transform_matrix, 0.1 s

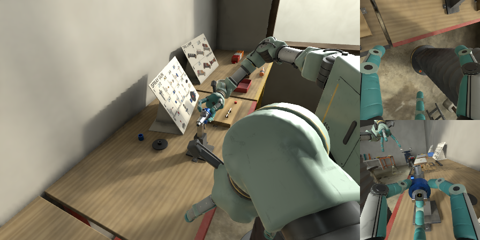R 452 -274 164, 26 97 1, 76 -20 -62, 37, tips 0 -27 146, 23 13 146, -23 13 146. L 357 228 291, 10 -37 -92, -2 -93 37, 142, tips 0 82 147, 71 -41 147, -71 -41 147. Base. Camera 383 470 644, 20 -80 -57, -98 -21 -6
right matrix: 0.599 0.759 0.257 0.452 -0.166 -0.196 0.966 -0.274 0.784 -0.621 0.008 0.164; gripper: 0.037; thumb: 0.000 -0.027 0.146; index: 0.023 0.013 0.146; middle: -0.023 0.013 0.146
left matrix: 0.995 -0.018 0.100 0.357 0.020 -0.927 -0.374 0.228 0.099 0.374 -0.922 0.291; gripper: 0.142; thumb: 0.000 0.082 0.147; index: 0.071 -0.041 0.147; middle: -0.071 -0.041 0.147
base: 0.000 0.000 0.000

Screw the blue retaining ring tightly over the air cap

right matrix: 0.832 0.490 0.260 0.452 -0.230 -0.123 0.966 -0.274 0.505 -0.863 0.010 0.165; gripper: 0.022; thumb: 0.000 -0.017 0.142; index: 0.012 0.005 0.141; middle: -0.012 0.004 0.141
left matrix: 0.995 -0.018 0.099 0.357 0.021 -0.927 -0.374 0.228 0.099 0.374 -0.922 0.291
